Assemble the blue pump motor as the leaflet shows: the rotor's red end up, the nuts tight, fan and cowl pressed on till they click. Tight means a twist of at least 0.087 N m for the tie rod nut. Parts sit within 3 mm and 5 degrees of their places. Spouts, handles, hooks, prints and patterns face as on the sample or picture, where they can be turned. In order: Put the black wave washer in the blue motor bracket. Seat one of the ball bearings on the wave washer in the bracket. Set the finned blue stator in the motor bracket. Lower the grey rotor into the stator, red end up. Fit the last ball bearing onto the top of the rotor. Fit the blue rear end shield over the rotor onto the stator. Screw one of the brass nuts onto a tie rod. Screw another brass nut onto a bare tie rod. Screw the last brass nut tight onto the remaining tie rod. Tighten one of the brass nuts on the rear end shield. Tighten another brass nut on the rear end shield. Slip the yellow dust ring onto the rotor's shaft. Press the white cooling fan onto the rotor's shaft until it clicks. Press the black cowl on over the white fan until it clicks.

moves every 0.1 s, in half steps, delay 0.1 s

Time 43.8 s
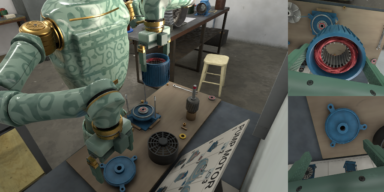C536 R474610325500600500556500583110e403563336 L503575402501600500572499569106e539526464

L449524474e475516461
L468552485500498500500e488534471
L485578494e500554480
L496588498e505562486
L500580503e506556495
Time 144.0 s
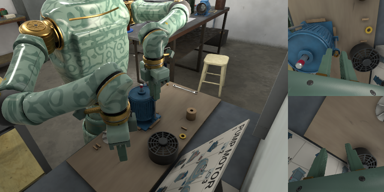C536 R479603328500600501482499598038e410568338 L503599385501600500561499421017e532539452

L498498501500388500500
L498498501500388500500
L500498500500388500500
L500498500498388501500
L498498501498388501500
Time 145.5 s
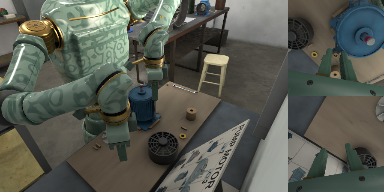C536 R479603328500600501482499598038e410568338 L503599386501600500499500600017e523519450

hold
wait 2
L500498503500500500497
L498498501500500500507
L500498503500508500500
L500498503500538500500
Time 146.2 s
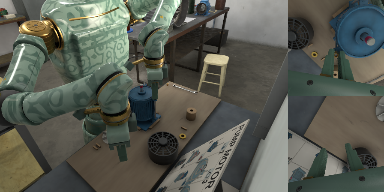C536 R479603328500600501482499598038e410568338 L503599386501600500499500600009e523519450

L500500503500572500500
L500500503500596500500
L500500503500608500500
L500500503500612500500
L500500503501612502500
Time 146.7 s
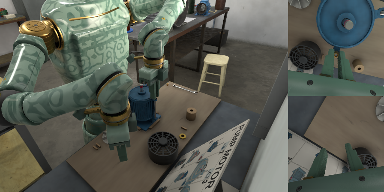C536 R479603328500600501482499598038e410568338 L503599386501600499569500573009e528526451

L500500503503612500500
L498500501500612500500
L498500501500612500500
L498500501500612500500
L498500501500612500500
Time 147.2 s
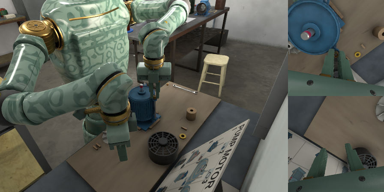C536 R479603328500600501482499598038e410568338 L503599386501600500598499478009e532537452

L498500501500612500500
L498500501501612502500
L498500501501612502500
L498500501498612501500
L498500501498614501500
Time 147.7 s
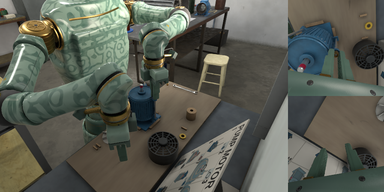C536 R479603328500600501482499598038e410568338 L503599385501600500531500405009e533547451

L497500502500612500500
L497500502500612500500
L497500502501612502500
L497500502501612502500
L497500502500612500500
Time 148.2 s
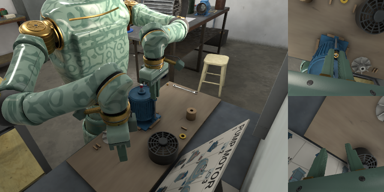C536 R479603328500600501482499598038e410568338 L504599385501600500434501425009e532556451

L497500502498614501500e488542497
L498500504501612502500
L500500503501610502500
L500500503501604502500e493518498
L498500501500590500500e500502500
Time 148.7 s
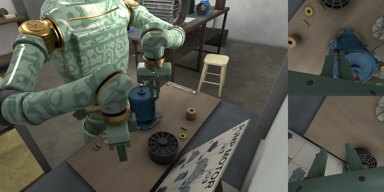C536 R479603328500600501482499598038e410568338 L503599385501600500402501518009e529565450

L500500503500554500500
hold
hold
L500500503500500500500
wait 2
L500500503500498500510
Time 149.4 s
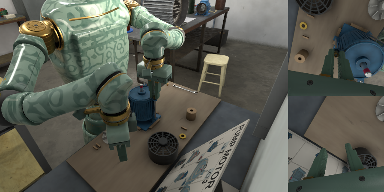C536 R479603328500600501482499598038e410568338 L503599385501600500413501550009e529566450

L500500503500498500508
hold
hold
hold
hold
L498498501500494500500
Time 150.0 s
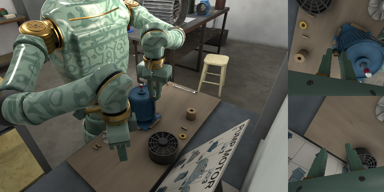C536 R479603328500600501482499598038e410568338 L504599385501600500413501549017e529566450

L498498501500464500500
L500498500500428500500
L500498500500404500500
L498498501500394500500
L498498501500388500500
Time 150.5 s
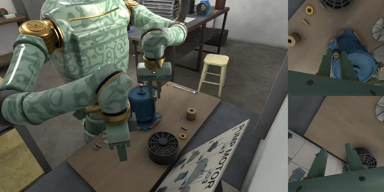C536 R479603328500600501482499598038e410568338 L503599385501600500400501496017e530561451

L500498500500388500500
L501500502500388500500
L500500503500388500500
L498498501500388500500
L498498501500388500500
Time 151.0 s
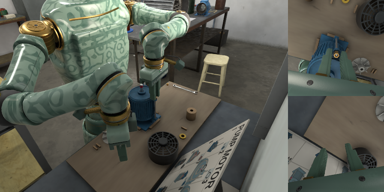C536 R479603328500600501482499598038e410568338 L503600386501600500453500412017e533551452

L500498500500388500500e500468500
L500498500500388500500
L498498501500388500500
L498498501502388499500
L498498501500388500500
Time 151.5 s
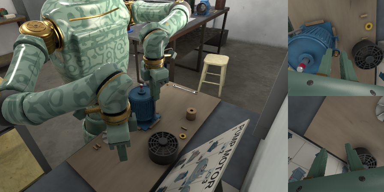C536 R479603328500600501482499598038e410568338 L503600386501600500552499415017e533541452

L498498501500388500500
L500498503500388500500
L498498501500388500500
L500498500500388500500
L500498500500388500500
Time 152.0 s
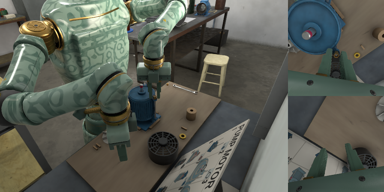C536 R479603328500600501482499598038e410568338 L503599386501600500600499502017e530531451

L498500501500388500500
L498500501500388500500
L500498500500388500500
L500498500500390500500e485478497
L498498501498398501500e497490502
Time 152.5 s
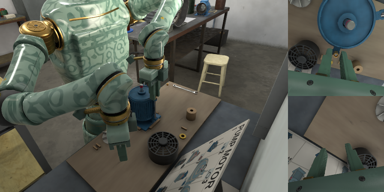C536 R479603328500600501482499598038e410568338 L503600386501600500549499587017e525521450

L500498503499412498500e498494501
L501498502500446500500
L500498500
L498500501500498500500
hold
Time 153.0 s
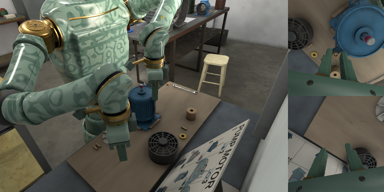C536 R479603328500600501482499598038e410568338 L503600386501600500499500600017e524520450

hold
L498500501500500500491
hold
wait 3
L498498501500500500497
L498498501500506500507
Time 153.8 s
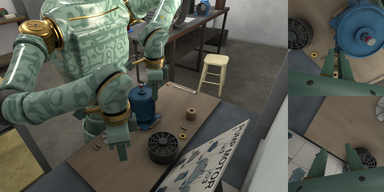C536 R479603328500600501482499598038e410568338 L503600386501600500499500600009e524520450

L498498501500538500500
L498500501500572500500
L498500501500596500500
L500500503500608500500
L498500501501612502500
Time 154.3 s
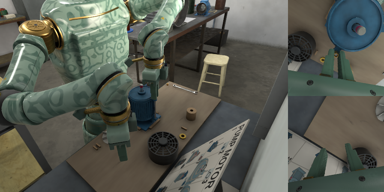C536 R479603328500600501482499598038e410568338 L503600386501600500543499590009e527524451

L498500501501612502500
L498500501501612502500
L498500501498610501500
L498500501498612501500
L498500501500612500500
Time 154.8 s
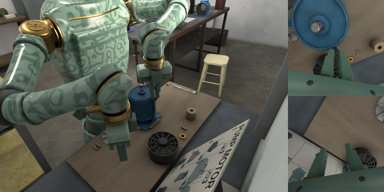C536 R479603328500600501482499598038e410568338 L503599386501600500600499509009e531535452

L498500501500612500500
L498500501501612502500
L498500501501612502500
L498500501500612500500
L498500501500612500500
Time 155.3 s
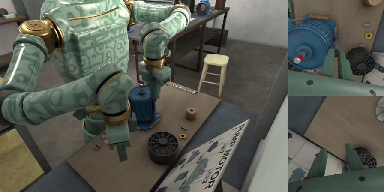C536 R479603328500600501482499598038e410568338 L503599385501600500558500419009e533545452

L498500501500612500500
L498500501498612501500
L498500501500612503500
L498500501500612500500
L498500501500612500500
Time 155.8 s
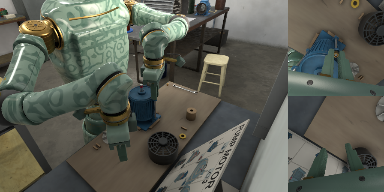C536 R479603328500600501482499598038e410568338 L503599385501600500459500409009e532555451

L498500501500612500500
L498500501500612503500
L498500501500612503500
L498500501500610500500
L498500501500602500500e493520498
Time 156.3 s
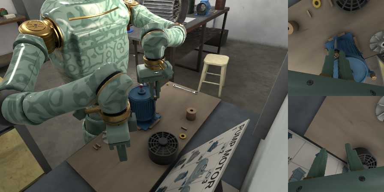C536 R479603328500600501482499598038e410568338 L503599385501600500401501489009e529563450

L498500501498588501500e502502499
L498500501500554503500
L500500503500520500500
hold
hold
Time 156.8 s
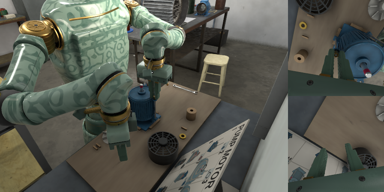C536 R479603328500600501482499598038e410568338 L503599385501600500413501550009e529565450

L498500501500498500510
L498500501500498500508
hold
hold
hold
